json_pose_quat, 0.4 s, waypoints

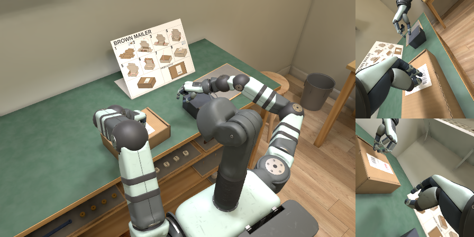R 582 -218 945, 35 36 -86, 60 62 51, 9, tips 13 24 104, 13 55 105, 6 36 62, -8 34 55. L 538 7 919, 5 -8 -100, -45 89 -9, 0, tips 11 -33 102, 20 -44 106, 2 -45 106, -11 -46 102. Base. Camera -204 327 1753, 60 -40 -70, -55 -84 1
{"right": {"position": [0.582, -0.218, 0.945], "rotation": [0.100, 0.363, 0.894, 0.243], "gripper": 0.009, "thumb": [0.013, 0.024, 0.104], "index": [0.013, 0.055, 0.105], "middle": [0.006, 0.036, 0.062], "ring": [-0.008, 0.034, 0.055]}, "left": {"position": [0.538, 0.007, 0.919], "rotation": [0.015, -0.231, 0.972, -0.045], "gripper": 0.000, "thumb": [0.011, -0.033, 0.102], "index": [0.020, -0.044, 0.106], "middle": [0.002, -0.045, 0.106], "ring": [-0.011, -0.046, 0.102]}, "base": [0.000, 0.000, 0.000]}

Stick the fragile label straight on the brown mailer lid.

{"right": {"position": [0.583, -0.218, 0.945], "rotation": [0.100, 0.364, 0.894, 0.243], "thumb": [0.013, 0.023, 0.104], "middle": [0.006, 0.037, 0.062]}, "left": {"position": [0.528, 0.109, 0.934], "rotation": [0.050, -0.332, 0.935, -0.115], "gripper": 0.032, "thumb": [0.011, -0.016, 0.103], "index": [0.019, -0.062, 0.107], "middle": [0.003, -0.061, 0.105], "ring": [-0.011, -0.061, 0.102]}}
